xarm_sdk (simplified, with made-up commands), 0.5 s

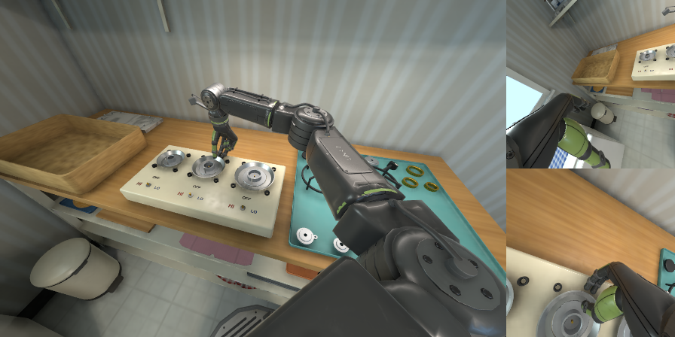R 602 -195 949, -23 47 -85, 40 -75 -52, 18, tips 14 30 124, 24 63 125, 6 64 124, -10 42 57, -21 41 52. L 304 389 1289, 0 0 -100, -100 0 0, 96, tips 15 12 123, 21 -106 124, 4 -106 125, -13 -107 122, -28 -104 102. Base. Head -32 43. Camera 93 -42 1358, 62 -38 -68, -52 -85 0
right.set_servo_cartesian([602.0, -195.5, 949.5, -148.6, -0.9, 27.7])
right.set_gripper_position(162)
right.move_thumb(14.5, 30.3, 124.1)
right.move_index(24.0, 63.3, 125.2)
right.move_middle(6.2, 63.9, 124.2)
right.move_ring(-9.8, 41.8, 57.4)
right.move_little(-21.5, 40.7, 52.0)
left.set_servo_cartesian([304.4, 388.9, 1288.6, 179.9, -0.1, -90.0])
left.set_gripper_position(850)
left.move_thumb(15.0, 12.0, 123.1)
left.move_index(21.1, -105.6, 124.2)
left.move_middle(4.0, -106.2, 125.3)
left.move_ring(-12.6, -106.9, 121.5)
left.move_little(-28.1, -104.4, 102.2)
base.move(0.0, 0.0, 0.0)
head.move(-31.5, 43.0)

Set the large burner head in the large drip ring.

right.set_servo_cartesian([560.1, -276.5, 978.5, -153.0, -0.8, 19.3])
right.set_gripper_position(640)
right.move_thumb(14.5, 2.8, 123.8)
right.move_index(23.6, 90.3, 124.9)
right.move_middle(6.1, 90.1, 125.0)
right.move_ring(-9.8, 40.6, 64.6)
right.move_little(-21.3, 39.0, 58.9)
left.set_servo_cartesian([304.1, 388.5, 1288.8, 179.9, -0.1, -90.0])
